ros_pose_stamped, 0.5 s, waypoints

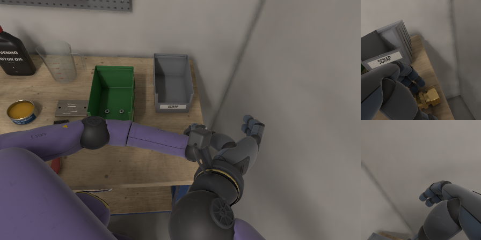R 456 -114 1338, 54 70 -47, 77 -63 -5, 83, tips 17 -11 104, 26 92 107, 7 92 107. L 645 -6 920, 31 -16 -94, -55 -83 -4, 53, tips 17 -6 106, 26 -74 107, 7 -74 107. Camera 210 -172 1669, 50 30 -81, 64 -76 11
right_pose: {position: {x: 0.4560, y: -0.1138, z: 1.3381}, orientation: {x: -0.779, y: -0.355, z: -0.457, w: 0.242}}
right_gripper: {position: 0.0826}
right_thumb: {thumb_x: 0.0167, thumb_y: -0.0108, thumb_z: 0.1042}
right_index: {index_x: 0.0263, index_y: 0.0917, index_z: 0.1066}
right_middle: {middle_x: 0.0072, middle_y: 0.0917, middle_z: 0.1066}
left_pose: {position: {x: 0.6455, y: -0.0063, z: 0.9204}, orientation: {x: 0.941, y: -0.288, z: 0.176, w: 0.033}}
left_gripper: {position: 0.0528}
left_thumb: {thumb_x: 0.0168, thumb_y: -0.0060, thumb_z: 0.1056}
left_index: {index_x: 0.0263, index_y: -0.0744, index_z: 0.1065}
left_middle: {middle_x: 0.0072, middle_y: -0.0744, middle_z: 0.1065}

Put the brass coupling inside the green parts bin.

right_pose: {position: {x: 0.4560, y: -0.1136, z: 1.3382}, orientation: {x: -0.779, y: -0.355, z: -0.457, w: 0.242}}
left_pose: {position: {x: 0.6455, y: -0.0059, z: 0.9124}, orientation: {x: 0.941, y: -0.288, z: 0.177, w: 0.033}}
left_thumb: {thumb_x: 0.0169, thumb_y: -0.0064, thumb_z: 0.1056}
left_index: {index_x: 0.0263, index_y: -0.0739, index_z: 0.1066}
left_middle: {middle_x: 0.0072, middle_y: -0.0742, middle_z: 0.1065}
